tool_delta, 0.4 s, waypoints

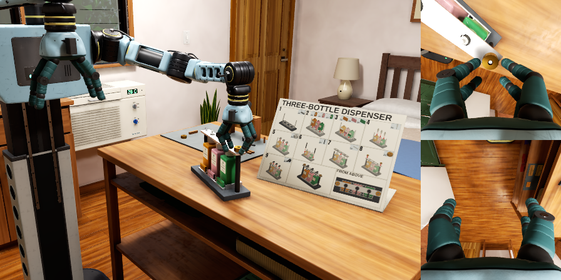R -299 165 805, 0 100 0, 74 0 67, 112, tips 19 -66 131, 19 66 131, -19 66 131, -19 -66 131. L 80 375 1094, -1 100 0, 89 1 -46, 33, tips 19 25 131, 19 -25 131, -19 -25 131, -19 24 131. Base. Camera 548, 0 31 95, 100 -1 0

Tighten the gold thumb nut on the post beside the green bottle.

R501500500500500500500 L509516500499499378501t500500500i500500500m500501500r500500500 B499500500
